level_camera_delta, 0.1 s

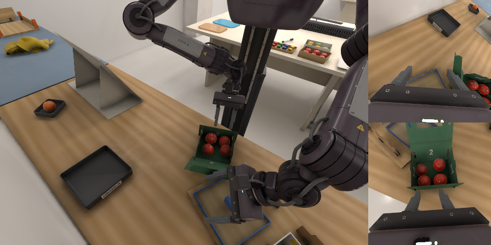R 163 509 525, -13 85 -51, -97 0 25, 47. L 78 468 215, -66 72 19, 4 -22 98, 90. Base. Camera 1373, 1 69 72, 100 -2 0

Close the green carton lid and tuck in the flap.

R501500500 L501500501500500500501 B500500500
